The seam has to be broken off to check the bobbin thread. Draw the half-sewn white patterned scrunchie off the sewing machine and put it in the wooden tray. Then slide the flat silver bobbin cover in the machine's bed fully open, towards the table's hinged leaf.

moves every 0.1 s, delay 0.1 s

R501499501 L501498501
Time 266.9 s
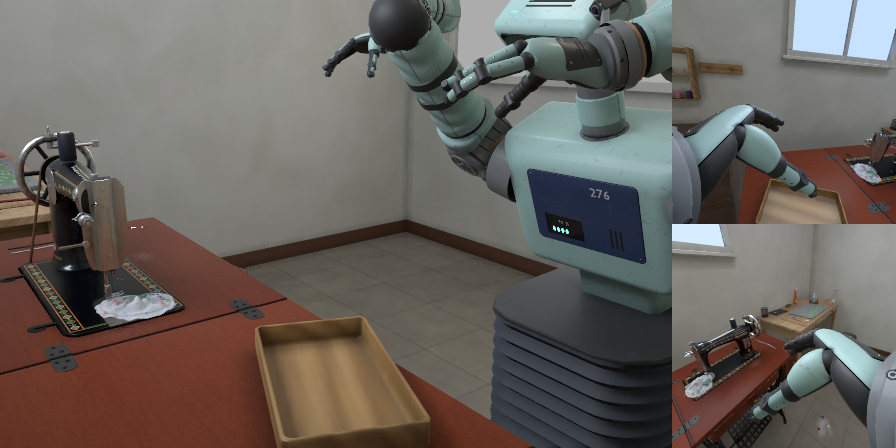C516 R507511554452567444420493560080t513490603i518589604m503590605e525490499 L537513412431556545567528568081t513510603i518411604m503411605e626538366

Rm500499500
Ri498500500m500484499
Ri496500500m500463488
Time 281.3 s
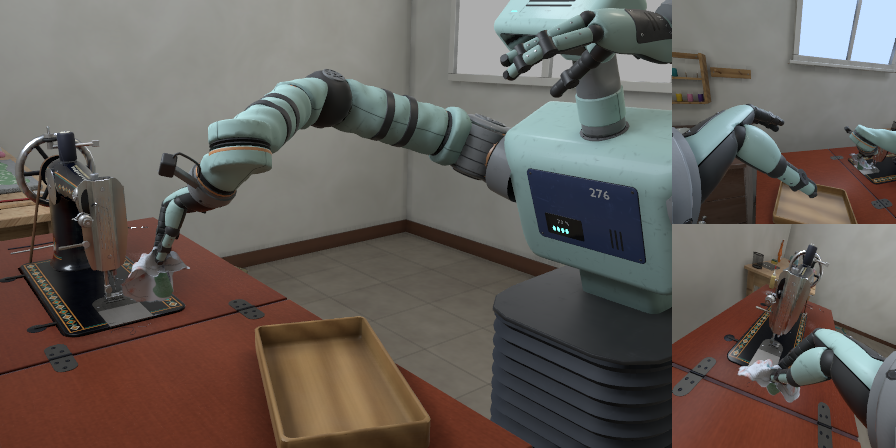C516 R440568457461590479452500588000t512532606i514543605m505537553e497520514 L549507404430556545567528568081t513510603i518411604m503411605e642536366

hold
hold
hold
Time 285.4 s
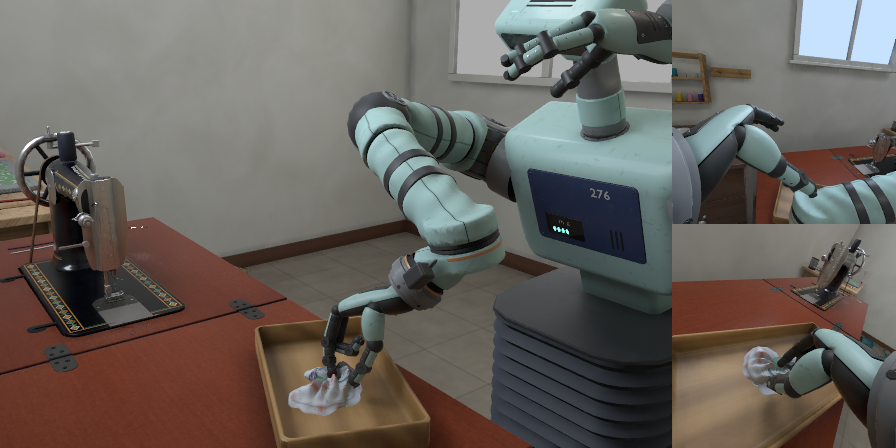C516 R503588412474591467421500562009t513524604i513555605m505536562e517526480 L549507404430556545567528568081t513510603i518411604m503411605e642536366

R495464505500501500500
R489461509501502501500
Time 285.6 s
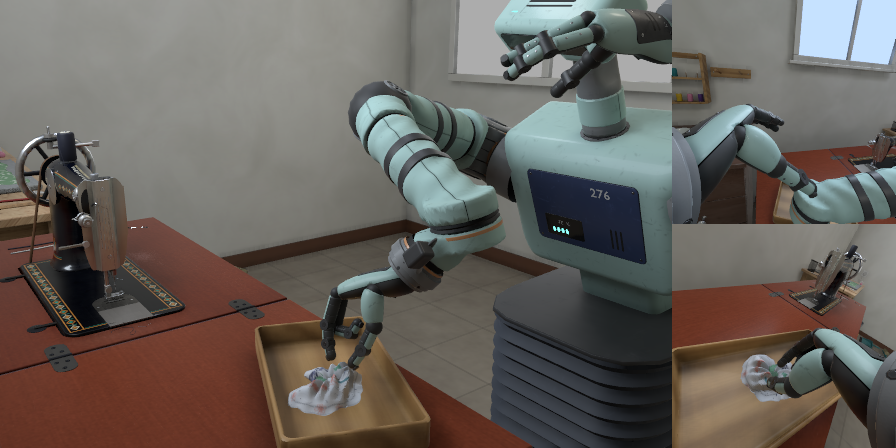C516 R502581412474591467421500562009t513524604i513555605m505536562e517522481 L549507404430556545567528568081t513510603i518411604m503411605e642536366

R476472517501504502500
R464485525501506502500
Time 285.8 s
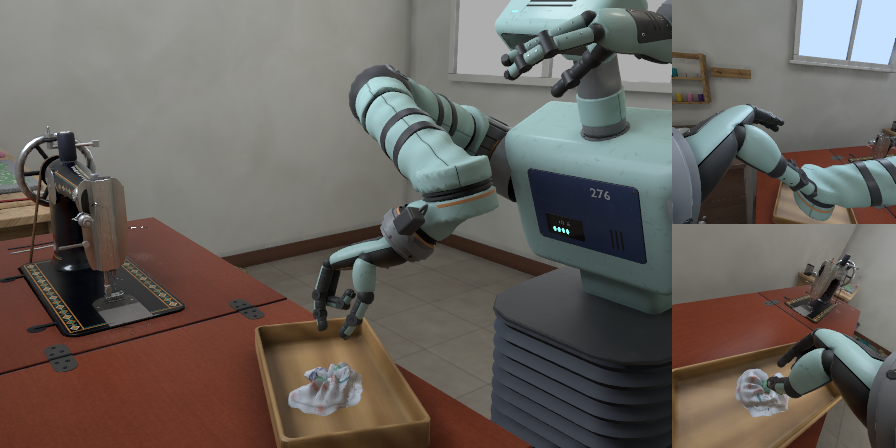C516 R499573414472591468423499563009t513524604i513555605m505536562e518517483 L549507404430556545567528568081t513510603i518411604m503411605e642536366

R457495529502507502500e482502519
R456499530502507503500
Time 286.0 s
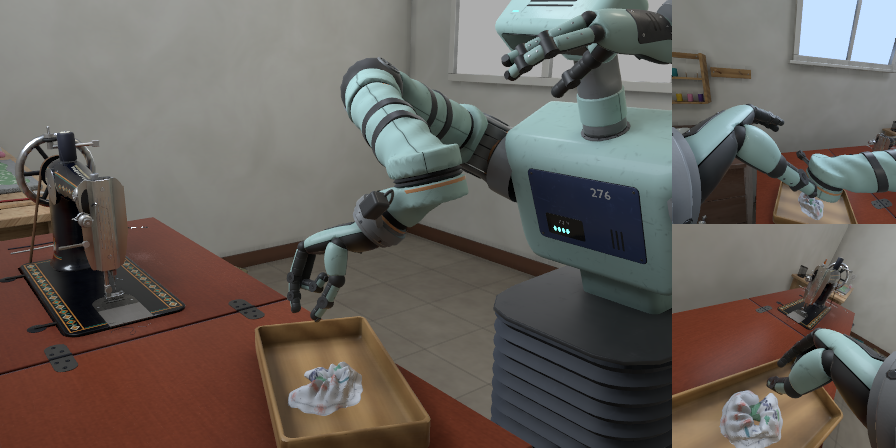C516 R492571418470590469425498566009t513524604i513555605m505536562e515515488 L549507404430556545567528568081t513510603i518411604m503411605e642536366

R457500531502507503500
R458500531502507503500
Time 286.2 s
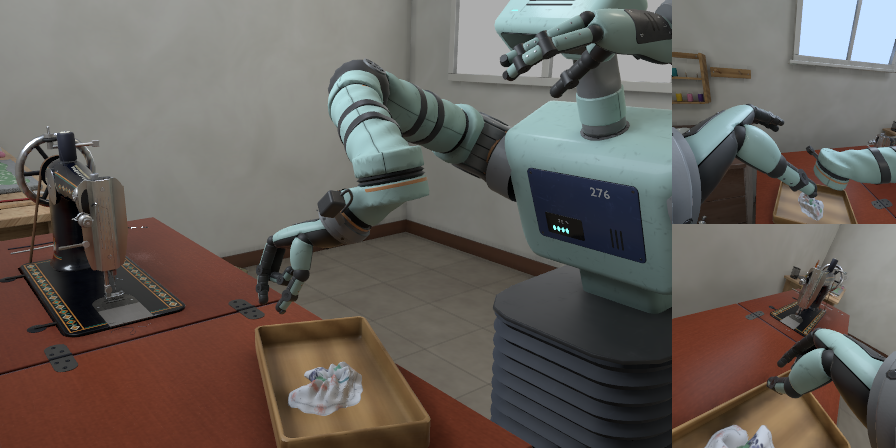C516 R482571425467590473429495570009t513524604i513555605m505536562e510515492 L549507404430556545567528568081t513510603i518411604m503411605e642536366

R457500530502507503500
R457500530502507503500
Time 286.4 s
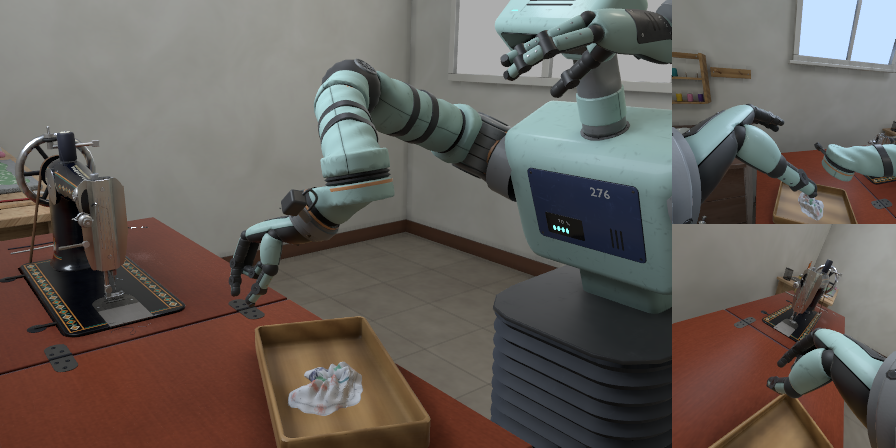C516 R470572433463590476434492574009t513524604i513555605m505536562e507515496 L549507404430556545567528568081t513510603i518411604m503411605e642536366

R457500530502507503500
R457500530502507503500
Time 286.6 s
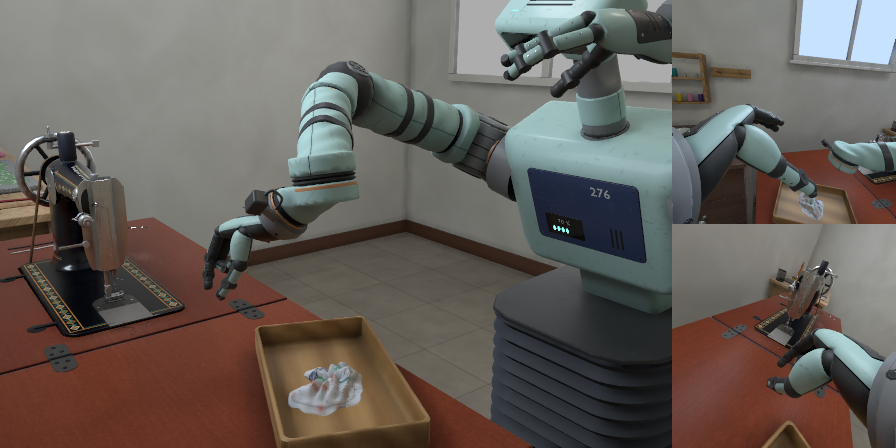C516 R460572439460590480438490578009t513524604i513555605m505536562e505516500 L549507404430556545567528568081t513510603i518411604m503411605e642536366

R457501531502507502500
R458503531502507502500e490516509
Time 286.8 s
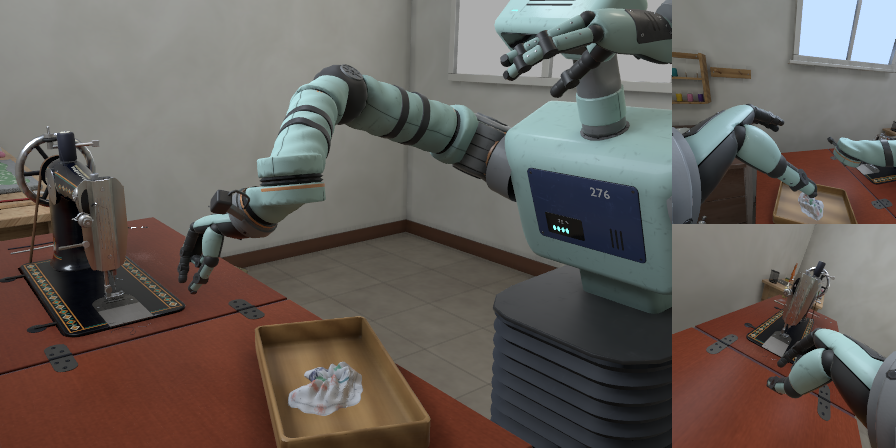C516 R451573446458589484442488581009t513524604i513555605m505536562e503517503 L549507404430556545567528568081t513510603i518411604m503411605e642536366

R460507532502505503500e488520510
R462513534501503502500e488519513
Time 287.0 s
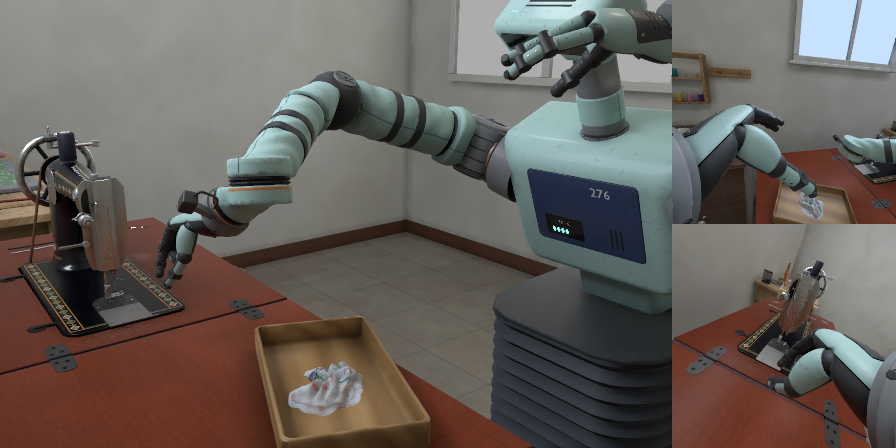C516 R441574452456589487446486583009t513524604i513555605m505536562e500520505 L549507404430556545567528568081t513510603i518411604m503411605e642536366

R465517536500502501500
R470521534
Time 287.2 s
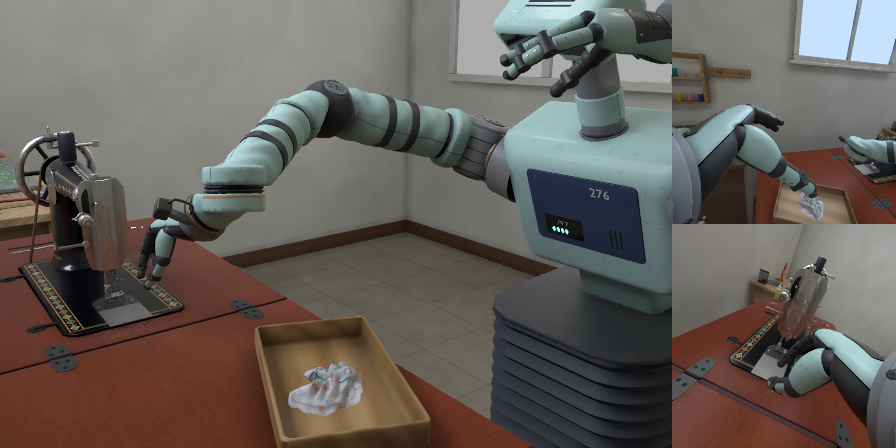C516 R432577460455589489448485584009t513524604i513555605m505536562e498523509 L549507404430556545567528568081t513510603i518411604m503411605e642536366

R478524526
R487526517
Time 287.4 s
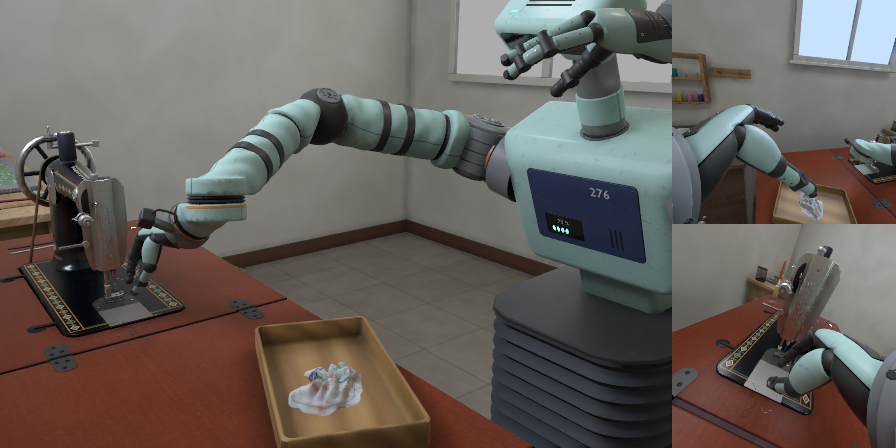C516 R426583467455589489449485584009t513524604i513555605m505536562e495527513 L549507405430556545567528568081t513510603i518411604m503411605e642536366

R494524510
R498519506
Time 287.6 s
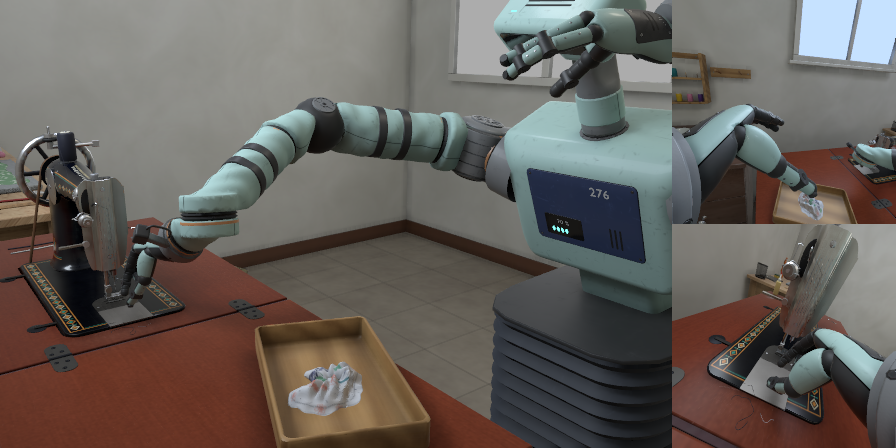C516 R424589469455589489449484584009t513524604i513555605m505536562e494531515 L549507405431556545567528568081t513510603i518411604m503411605e642536366

R500510503
hold
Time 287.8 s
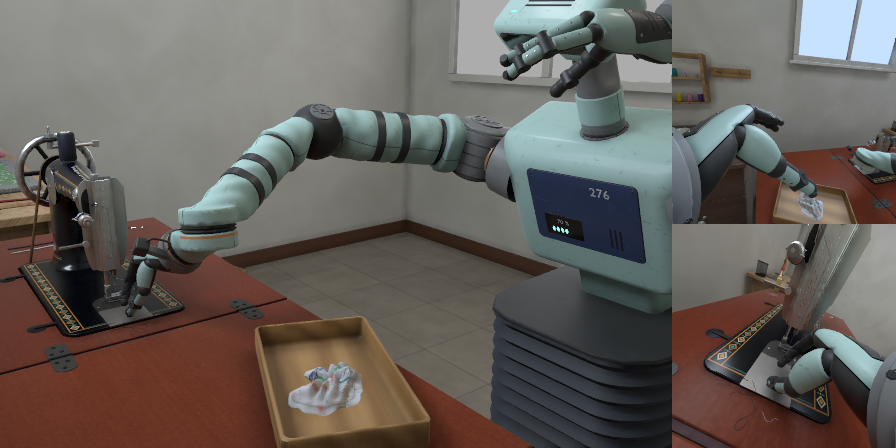C516 R423592470455588489449484584008t513525604i513555605m505536562e493533515 L549507405431556545567528568081t513510603i518411604m503411605e642536366

hold
Rt497498501
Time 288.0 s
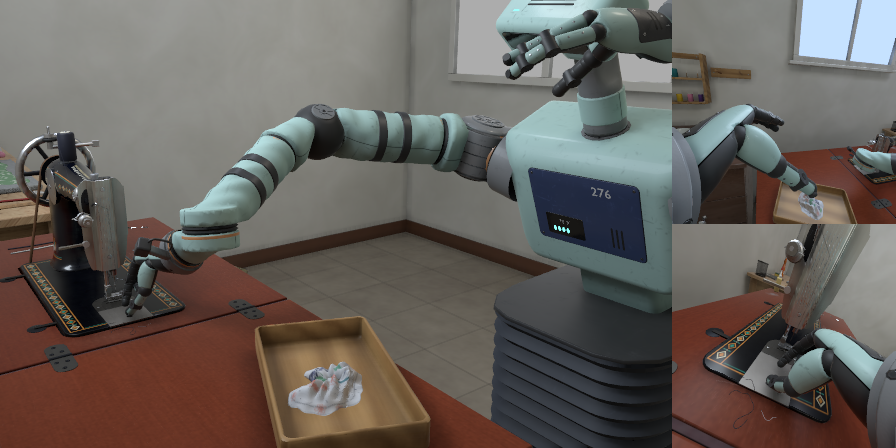C516 R423592470455588488448484584008t515525604i513555605m505536562e493534515 L549507405430556545567528568081t513510603i518411604m503411605e642536366

R500502500
R502502498t496498501
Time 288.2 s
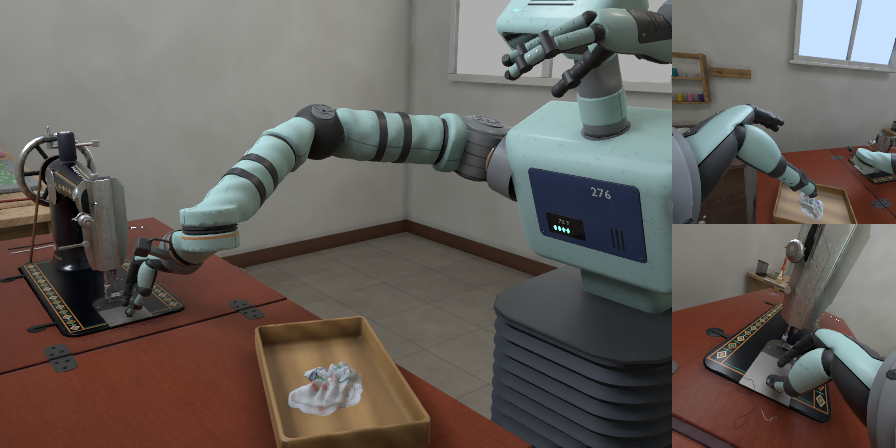C516 R423592470455588488448485584007t515526604i513555605m505536562e493534515 L549507404430556545567528568081t513510603i518411604m503411605e642536366

R505503494t496497501
R509502489t496495501
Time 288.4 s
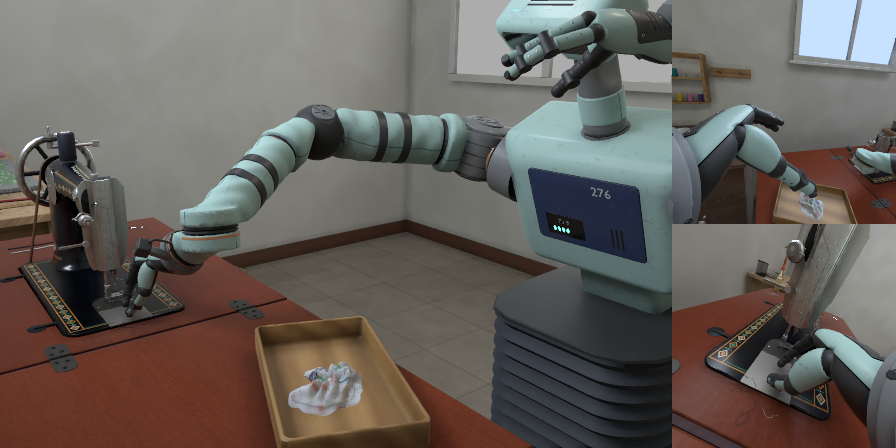C516 R424592469455588488449485584004t515528604i513555605m505536562e493534515 L549507405430556545567528568081t513510603i518411604m503411605e642536366

R512502485t495492501
R513501483t494491501
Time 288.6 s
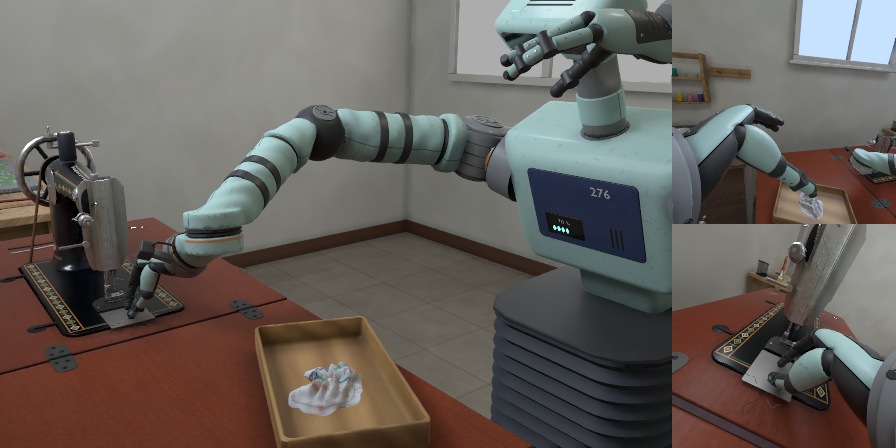C516 R426592466454588488449485584003t515530604i513555605m505536562e494534513 L549507405430556545567528568081t513510603i518411604m503411605e642536366

R512501484t494489502e506502482
R510502488t494489502e506501484
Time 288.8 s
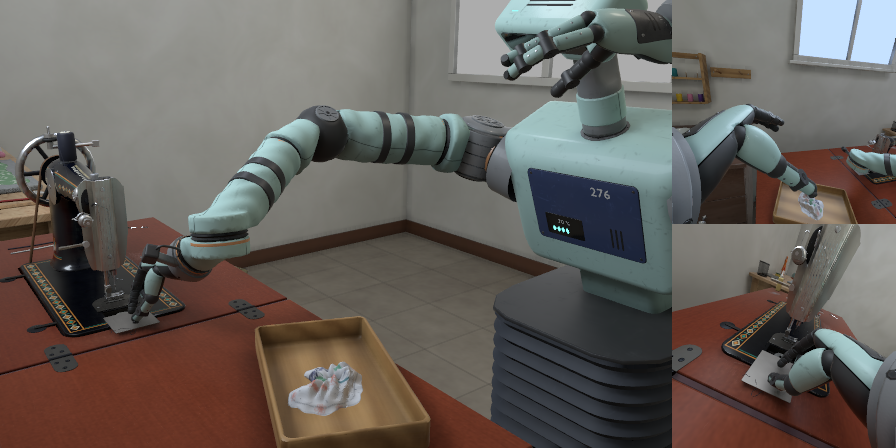C516 R428592463454588488449485584005t514528603i513555605m505536562e495534510 L549507404430556545567528568081t513510603i518411604m503411605e642536366

R507502492t494489502
R504501496t493489501
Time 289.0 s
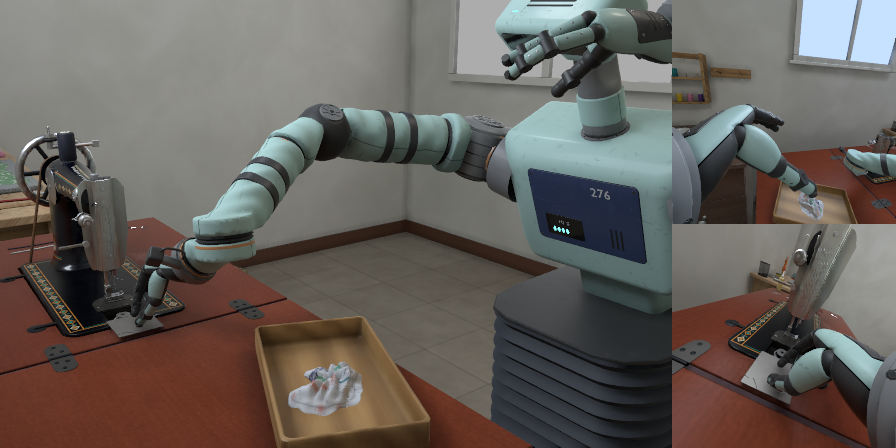C516 R430592460454588488449484584006t514527604i513555605m505536562e496533508 L549507404430556545567528568081t513510603i518411604m503411605e642536366

R503498498t494489501
R502488499t494488501
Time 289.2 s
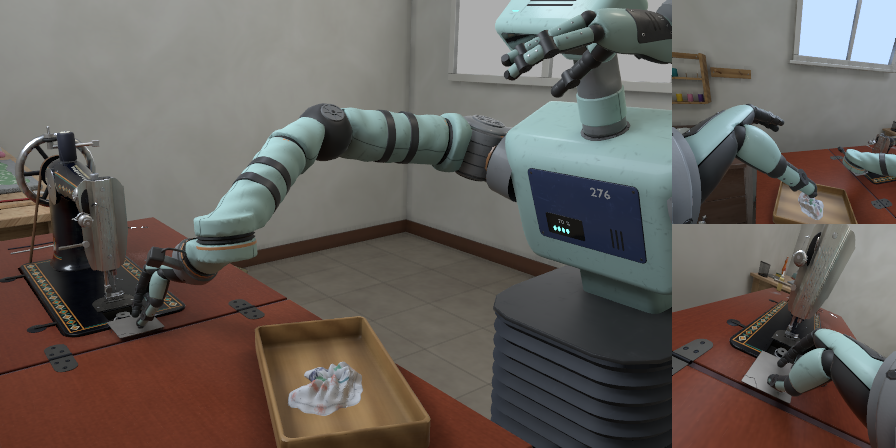C516 R430592460454588489449484584007t513526604i513555605m505536562e496533507 L549507405430556545567528568081t513510603i518411604m503411605e642536366

R502479499t495490501
R502481500t501500500
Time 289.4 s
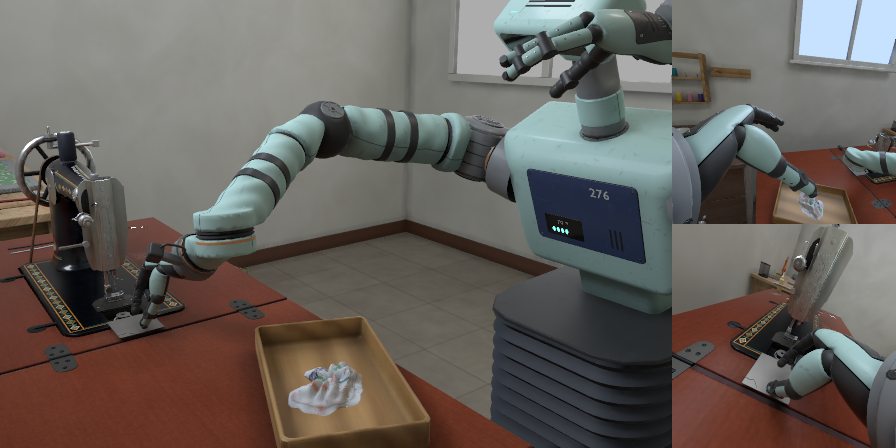C516 R430589459455588489449484584015t509518605i513555605m505536562e497531507 L549507404431556545567528568081t513510603i518411604m503411605e642536366

Rt504506499
Rt504507499
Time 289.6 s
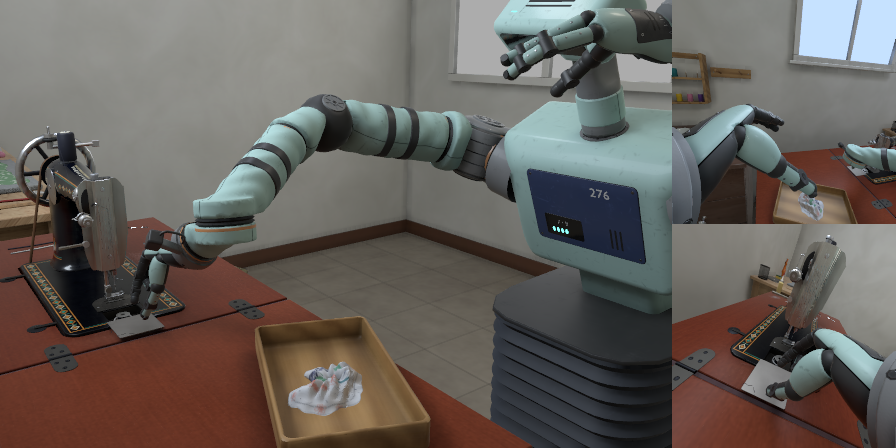C516 R431586459455588489448484584016t509517605i513555605m505536562e497529507 L549507404430556545567528568081t513510603i518411604m503411605e642536366

Rt503505500
hold
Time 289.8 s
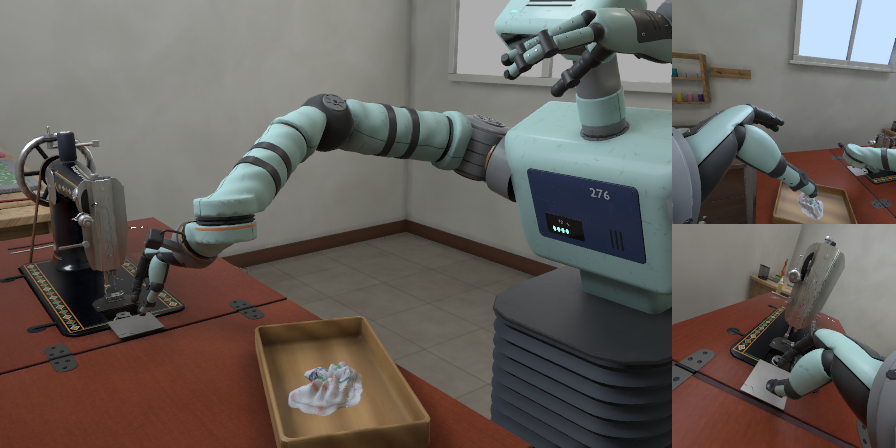C516 R431586459455588489448484584011t512522604i513555605m505536562e497529507 L549507405430556545567528568081t513510603i518411604m503411605e642536366

hold
Rt500501500
R501498502
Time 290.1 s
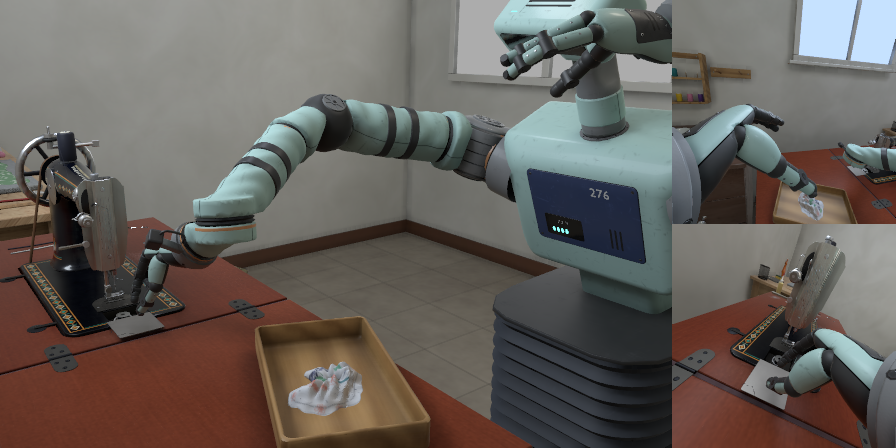C516 R431586459455588489448484584009t513523605i513555605m505536562e497529507 L549507404430556545567528568081t513510603i518411604m503411605e642536366

hold
R501499502
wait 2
R507490504t500494500i500506501
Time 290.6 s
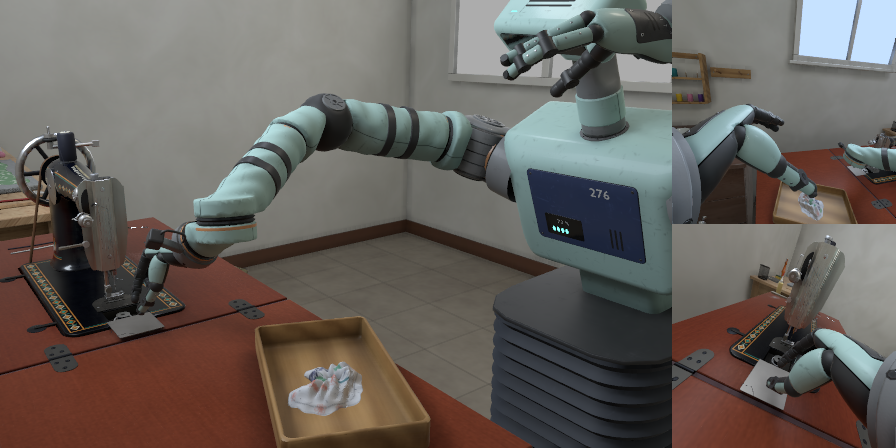C516 R431586459455588489448484584009t513524605i513555605m505536562e497528507 L549507404430556545567528568081t513510603i518411604m503411605e642536366

R514481507t500488500i500512501
R521472509t500484500i499516500
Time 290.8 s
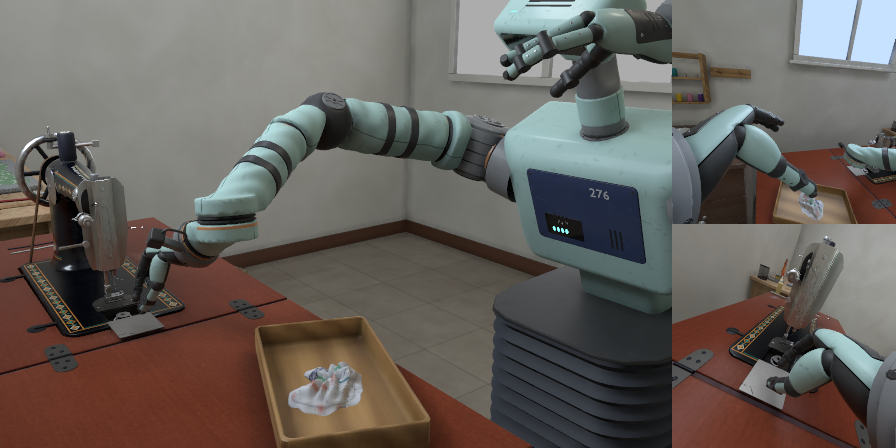C516 R432585460455588489448484584011t513523605i513556605m505536562e497527508 L549507404431556545567528568081t513510603i518411604m503411605e642536366

R525467510t500482500i499517500
R527464510t500484500i500515500
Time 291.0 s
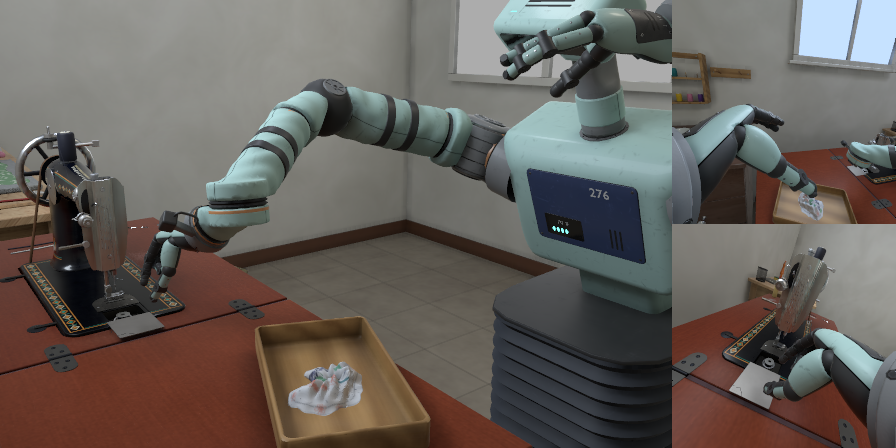C516 R436579461454588488448484584025t513514605i513566606m505536562e497521512 L549507405430556545567528568081t513510603i518411604m503411605e642536366

R526465511
R522471509
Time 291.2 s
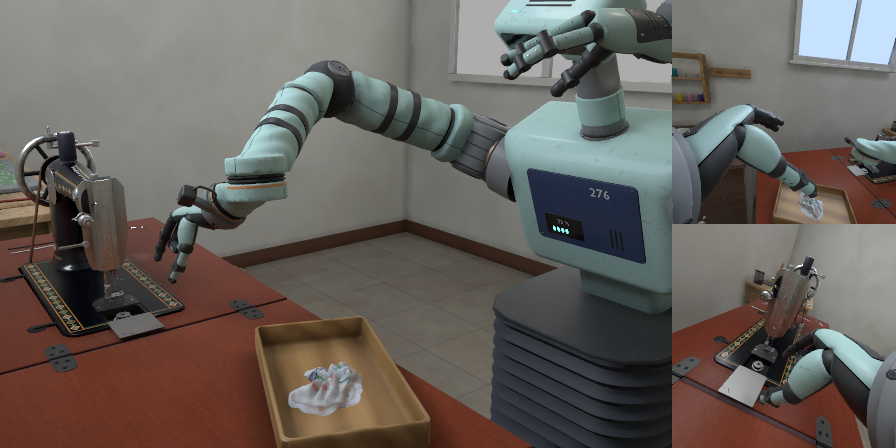C516 R440574463454588488448484584037t512506605i512574606m505536562e499514516 L549507405430556545567528568081t513510603i518411604m503411605e642536366

R517478507i500501499
R509487504
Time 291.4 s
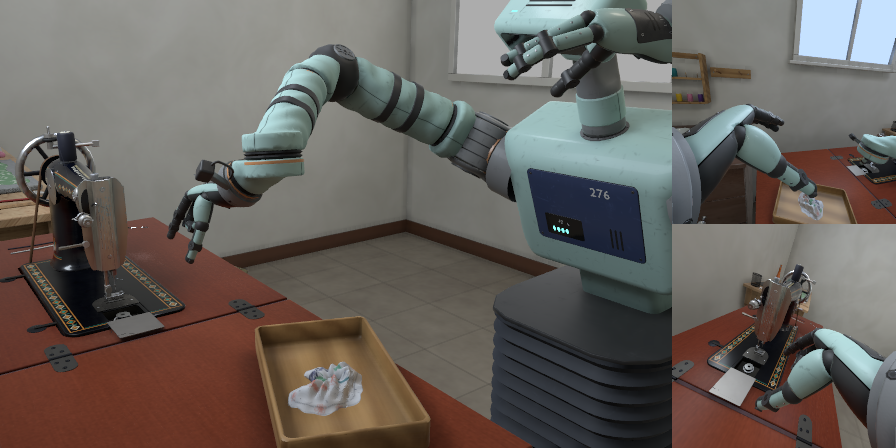C516 R447565465454588488448485584048t512498605i513581606m505536562e500509519 L549507405430556545567528568081t513510603i518411604m503411605e642536366

R503495502
hold
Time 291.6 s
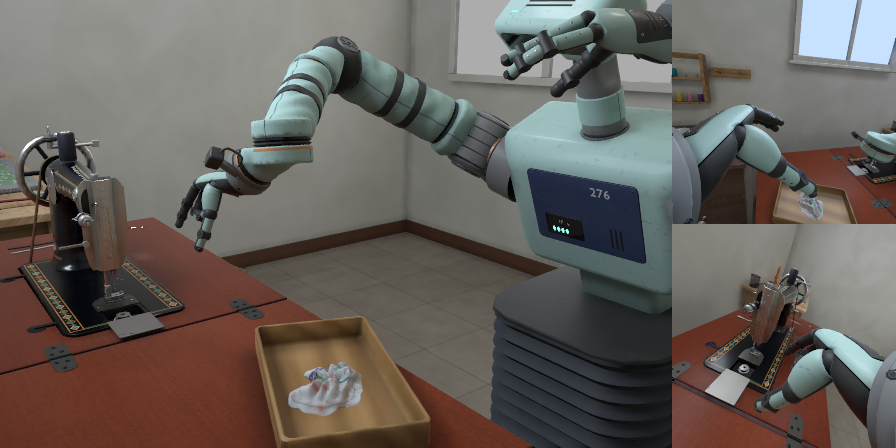C516 R449562466454588488448484584048t513498605i513580605m505536562e501507520 L549507405430556545567528568081t513510603i518411604m503411605e642536366

hold
hold
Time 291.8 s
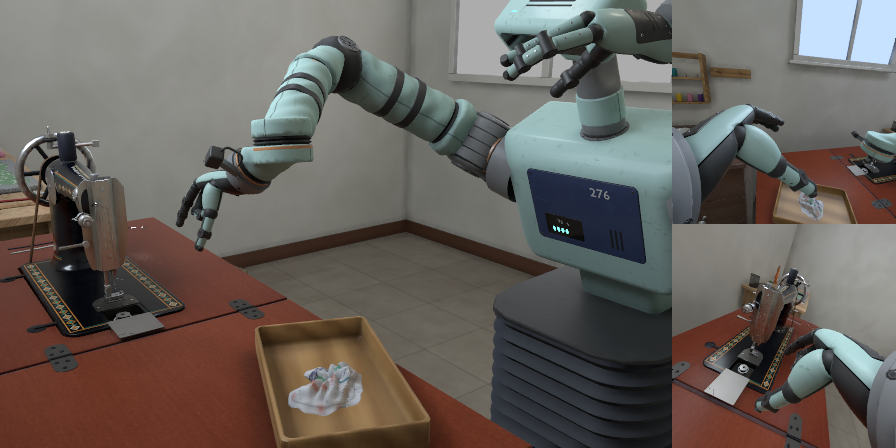C516 R449562466455588489448484584048t513498605i513581605m505536562e501507520 L549507404431556545567528568081t513510603i518411604m503411605e642536366

hold
hold
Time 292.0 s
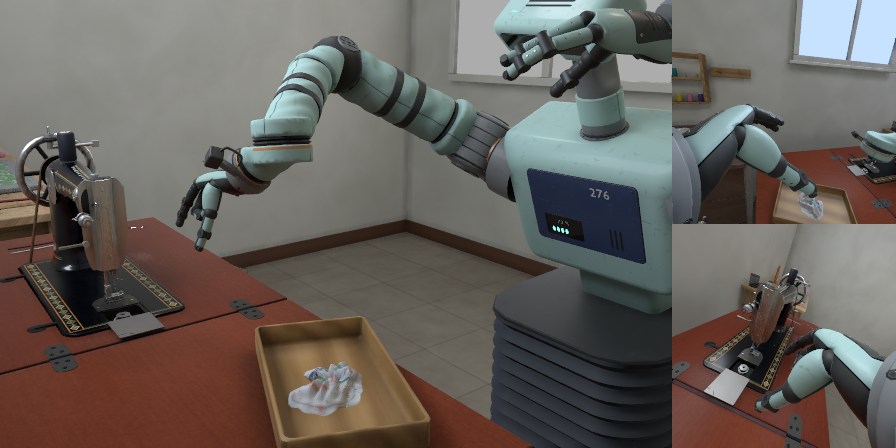C516 R449562466455588489448484584048t513498605i513581605m505536562e501507520 L549507404431556545567528568081t513510603i518411604m503411605e642536366

hold
hold
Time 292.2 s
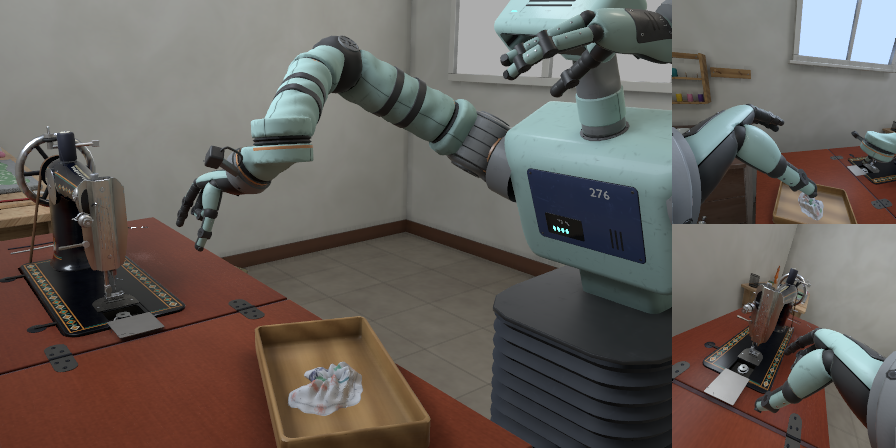C516 R449562466455588489448484584048t513498605i513581605m505536562e501506520 L549507405430556545567528568081t513510603i518411604m503411605e642536366

hold
hold
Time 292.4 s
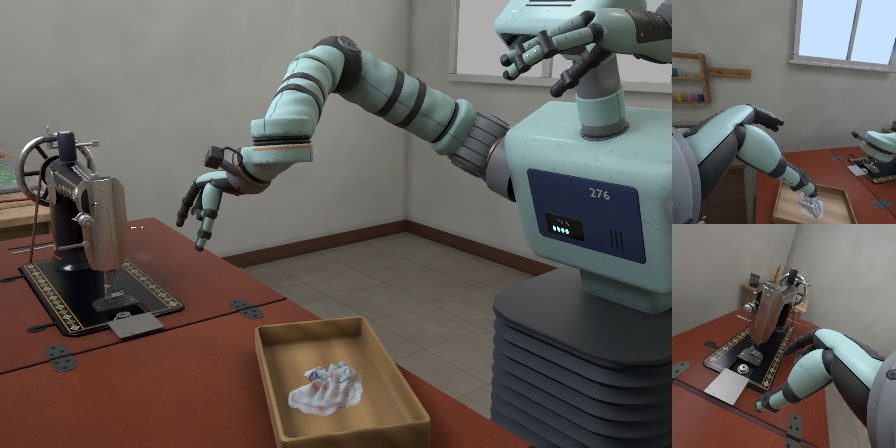C516 R449562466455588489448484584048t513498605i513581605m505536562e501507520 L549507404430556545567528568081t513510603i518411604m503411605e642536366

done
